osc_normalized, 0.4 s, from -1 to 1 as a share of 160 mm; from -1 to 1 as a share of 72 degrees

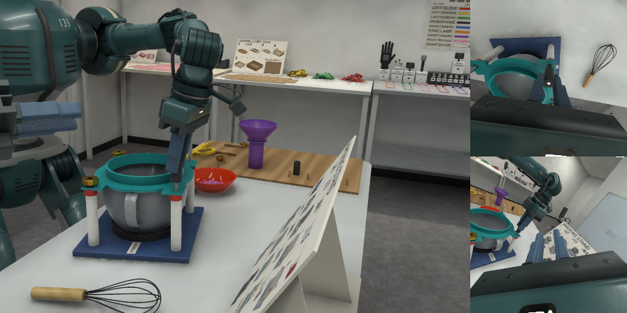R 569 -218 307, 24 97 -1, 69 -16 71, 20. L 549 1 188, -20 -7 -98, 34 -94 0, 18. Base. Camera 1096 -540 439, -58 76 -29, 79 62 4

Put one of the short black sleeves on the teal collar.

[0.001, -0.001, -0.002, 0.000, 0.000, 0.000, 0.64, 0.001, -0.001, -0.084, 0.004, 0.000, 0.000, 0.99, 0.000, 0.000, 0.000]
